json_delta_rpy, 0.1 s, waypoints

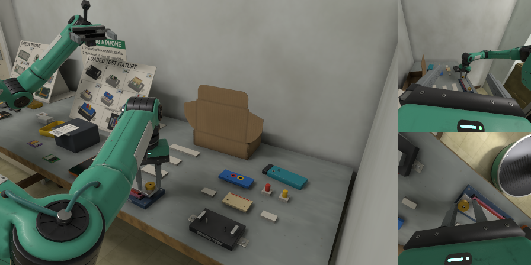R 567 -253 55, 0 -1 -100, -94 34 0, 38. L 605 174 380, -1 -100 -8, -100 1 -2, 110. Camera 317 -842 517, 52 73 -44, 82 -57 1

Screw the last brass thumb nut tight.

{"right": {"position": {"x": 0.8, "y": -0.2, "z": 0.2}, "rotation": {"roll": 0.0, "pitch": 0.1, "yaw": 34.2}}, "left": {"position": {"x": 0.6, "y": -0.2, "z": -0.1}}}
